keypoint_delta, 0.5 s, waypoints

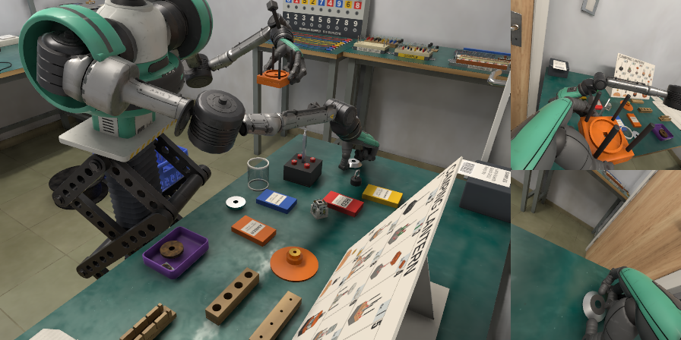R 268 562 950, 0 100 0, 78 -1 62, 25, tips 17 20 106, 16 75 107, 7 44 69, -10 40 61, -21 39 55. L 61 346 1087, -48 53 -70, -82 0 57, 70, tips 15 -5 125, 23 -91 126, 6 -91 125, -10 -43 56, -22 -42 51. Base. Camera 561, 0 52 86, 100 1 0

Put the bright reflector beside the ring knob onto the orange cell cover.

R488462475511499509487500491t500506499i501494499m500500495r500502496l500502497 L500500500512500491488499508t501475498i499512501m500512498r500501500l501501501 B500500500
